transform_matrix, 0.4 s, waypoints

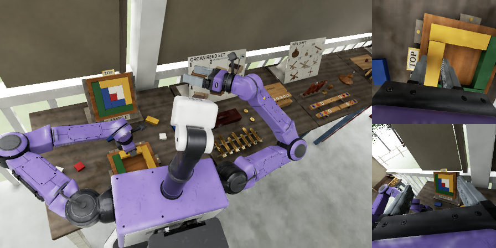R 413 -153 470, 63 73 -26, 69 -68 -24, 94. L 363 58 52, 5 -26 -96, -98 -18 0, 32. Base. Camera -156 171 1003, 52 -34 -78, -28 -93 22
right matrix: 0.356 0.689 0.632 0.413 0.025 -0.683 0.730 -0.153 0.934 -0.245 -0.260 0.470; gripper: 0.094
left matrix: 0.175 -0.983 0.048 0.363 -0.948 -0.181 -0.263 0.058 0.268 0.000 -0.963 0.052; gripper: 0.032
base: 0.000 0.000 0.000

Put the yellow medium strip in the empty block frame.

right matrix: 0.356 0.689 0.632 0.413 0.025 -0.683 0.730 -0.153 0.934 -0.244 -0.260 0.470
left matrix: 0.171 -0.983 0.059 0.363 -0.935 -0.181 -0.305 0.057 0.311 -0.003 -0.950 0.041; gripper: 0.022
